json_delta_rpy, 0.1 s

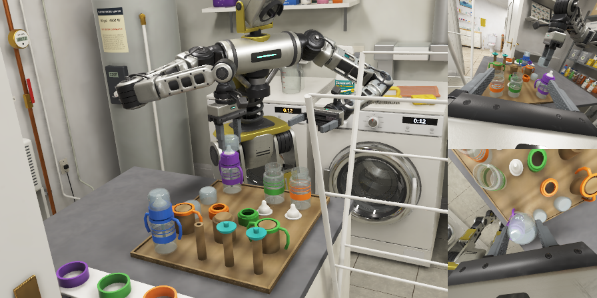R 353 -270 192, 1 0 -100, 32 -95 0, 54. L 377 -17 195, 35 -94 0, -94 -34 0, 110. Base. Camera 1519 -789 655, -86 37 -36, 42 91 -8

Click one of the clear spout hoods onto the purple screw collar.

{"right": {"position": {"x": -10.9, "y": 3.2, "z": 0.1}, "rotation": {"roll": 0.4, "pitch": 0.1, "yaw": 9.0}, "grip": 0.40}}
